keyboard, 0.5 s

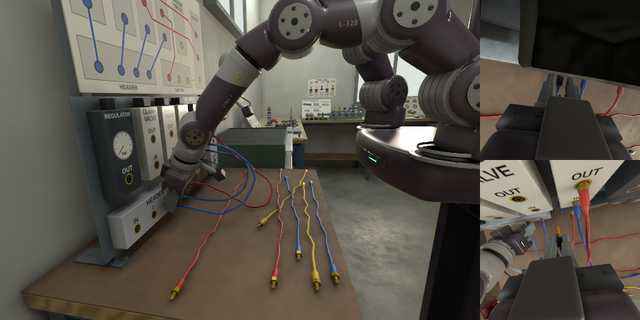R -108 115 676, -42 90 9, 21 0 98, 12. L -187 257 570, -39 88 27, 20 -21 96, 25. Base. Camera 330, -1 25 97, 100 4 0

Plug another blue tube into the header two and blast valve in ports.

R> x11 L> d4 r7 s3
